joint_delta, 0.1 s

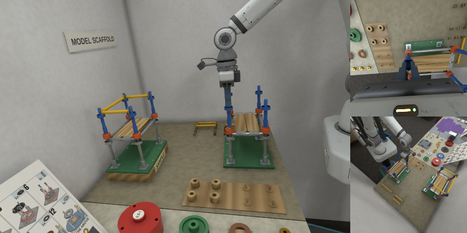R joints -19 13 113 0 54 3, 483 143 1068, 0 0 -100, 27 -96 0, 11. Torso joints 528. Base. Camera 262 864 1317, 50 -79 -35, -86 -49 -14

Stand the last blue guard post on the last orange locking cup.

R500504505500491500489 B500500500
